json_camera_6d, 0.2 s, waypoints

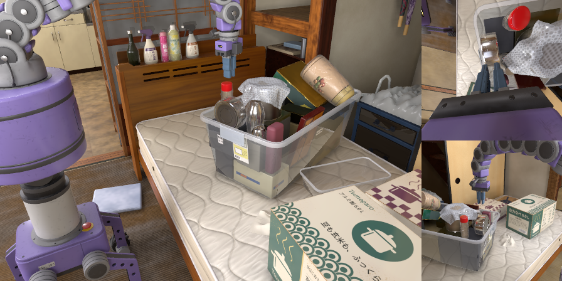R 69 -246 1192, 4 88 48, 66 -38 64, 14. Base. Camera 827, -4 -88 -48
{"arm": {"position": [0.069, -0.246, 1.192], "rotation": [-0.747, -0.291, 0.598, 0.664, -0.381, 0.644], "gripper": 0.014}, "base": [0.000, 0.000, 0.000]}

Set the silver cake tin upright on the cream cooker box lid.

{"arm": {"position": [0.070, -0.236, 1.197], "rotation": [-0.746, -0.293, 0.599, 0.665, -0.379, 0.643], "gripper": 0.054}, "base": [0.000, 0.000, 0.000]}
